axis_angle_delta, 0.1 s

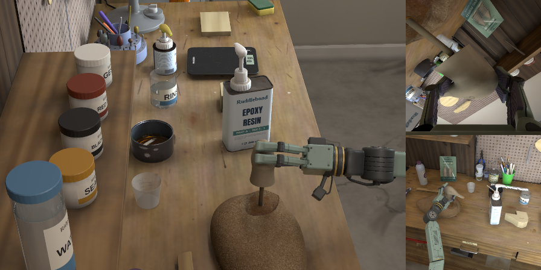R 776 -275 1091, 99 -15 1, 10 66 75, 84. Base. Camera 971 848 1980, -5 -80 -59, -100 7 0

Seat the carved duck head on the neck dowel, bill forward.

position: 0.1 0.2 -0.2; rotation: 0.57 0.77 0.29 0.2; gripper: 7.0
base: 0.0 0.0 0.0
